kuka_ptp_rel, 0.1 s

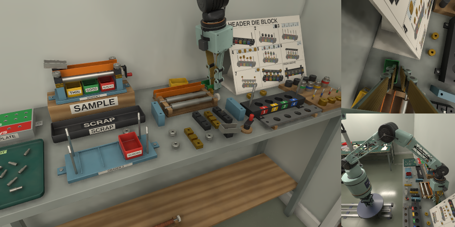R joints 16 58 72 -15 47 -103, 962 -335 38, 2 -20 -98, -99 -13 1, 15. Torso joints 147. Base. Camera 235 219 472, 75 -36 -56, -42 -91 3

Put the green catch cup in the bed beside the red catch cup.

; hold
